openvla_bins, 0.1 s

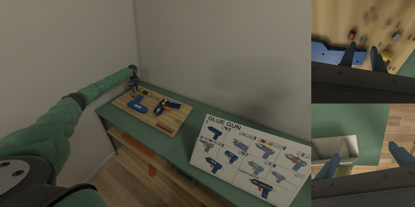R 725 59 408, 0 76 65, 94 22 -26, 110. L -190 -119 1090, 0 76 65, 56 -54 63, 34. Base. Head 20 40. Camera 1480, 0 -76 -65

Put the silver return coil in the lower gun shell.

128 128 128 128 128 128 255 128 133 133 128 128 128 49 128 128 128 128 128
